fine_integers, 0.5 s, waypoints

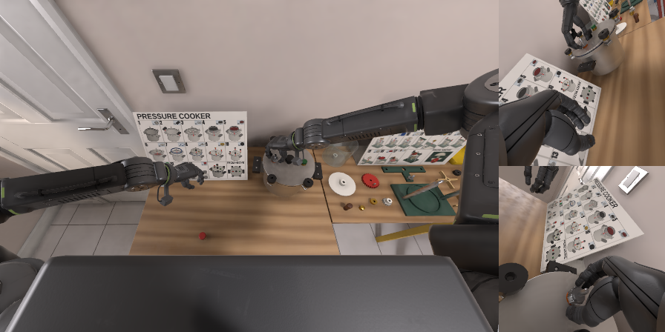R 481 -97 162, -1 0 -100, 58 81 -1, 30, tips 13 18 104, 20 61 105, 5 61 105, -9 34 53, -18 33 47. L 376 187 153, 0 -1 -100, -71 71 0, 16, tips 13 -25 105, 20 -54 106, 6 -54 106, -8 -33 56, -18 -33 50. Base. Head 0 58. Camera 123 1 679, 53 0 -85, 0 -100 0
48077,-9734,16176,-9634,-29848,66,3040,1297,1757,10440,1982,6054,10510,528,6060,10493,-858,3376,5252,-1773,3270,4725,37624,18714,15287,12016,-28991,82,1590,1256,-2534,10470,2038,-5385,10582,560,-5383,10571,-829,-3336,5560,-1789,-3287,5001,0,0,0,-14,10121

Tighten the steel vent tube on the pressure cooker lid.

48192,-9572,16153,-4254,-31084,118,2997,1247,1787,10366,1987,5975,10507,555,6081,10490,-859,3382,5533,-1775,3293,5041,37622,18780,15283,12015,-28988,93,1625,1260,-2529,10470,2039,-5379,10583,562,-5465,10547,-830,-3335,5569,-1768,-3289,5006,0,3,2,-12,10120
